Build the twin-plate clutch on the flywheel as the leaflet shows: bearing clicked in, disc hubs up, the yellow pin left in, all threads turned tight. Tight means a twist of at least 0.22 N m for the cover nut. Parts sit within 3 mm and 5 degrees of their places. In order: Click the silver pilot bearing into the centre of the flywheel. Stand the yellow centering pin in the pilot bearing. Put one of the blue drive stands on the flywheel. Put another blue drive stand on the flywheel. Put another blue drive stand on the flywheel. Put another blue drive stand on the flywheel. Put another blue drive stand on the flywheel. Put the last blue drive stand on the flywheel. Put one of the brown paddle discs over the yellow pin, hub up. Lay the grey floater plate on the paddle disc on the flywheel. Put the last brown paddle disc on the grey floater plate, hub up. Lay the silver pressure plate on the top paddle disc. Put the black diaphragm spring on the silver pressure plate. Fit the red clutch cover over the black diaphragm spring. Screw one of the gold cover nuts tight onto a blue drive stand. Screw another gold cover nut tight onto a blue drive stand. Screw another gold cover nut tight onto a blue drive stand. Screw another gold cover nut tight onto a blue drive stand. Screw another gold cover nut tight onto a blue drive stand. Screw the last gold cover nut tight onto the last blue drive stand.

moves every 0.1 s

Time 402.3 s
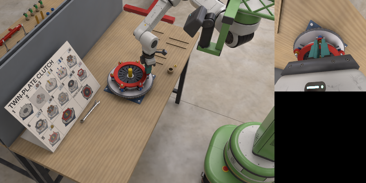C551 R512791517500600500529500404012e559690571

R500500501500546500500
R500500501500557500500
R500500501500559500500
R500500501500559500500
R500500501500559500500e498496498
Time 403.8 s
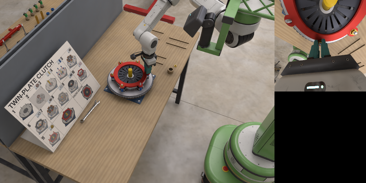C551 R512791517500600500468500595012e558688570

R502500501500559500500
R502500501500558499500e498495498
R502500501500553499500
R502500501500549499500
R502500501500547499500
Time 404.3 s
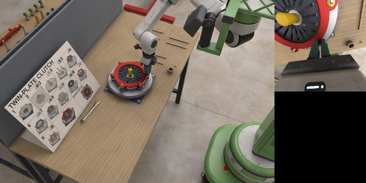C551 R512791517499600499559501581012e557686569

R502500501500546499500
R502500501500546499500
R502500500500546499500
R501499500500546499500
R501499500500546499500
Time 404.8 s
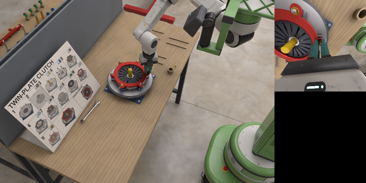C551 R512791517500600500599501512012e557685569

R501499500500546499500
R501499500500544500500
R501499500500534500500
R501499500500523500500
R500500500500499500500
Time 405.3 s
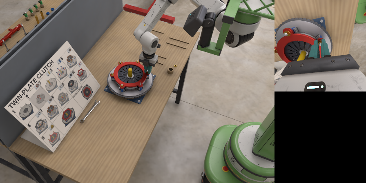C551 R512791517499600500590501455012e556684568

hold
hold
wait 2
R500500500500503500500
R500500500500506500500
R500500500500508500500
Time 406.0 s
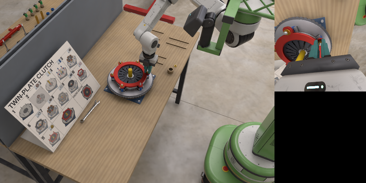C551 R512791517499600500591501459012e556684568

R500500500500509499500
hold
R500500500500503500500
hold
hold
R500500500500501500516
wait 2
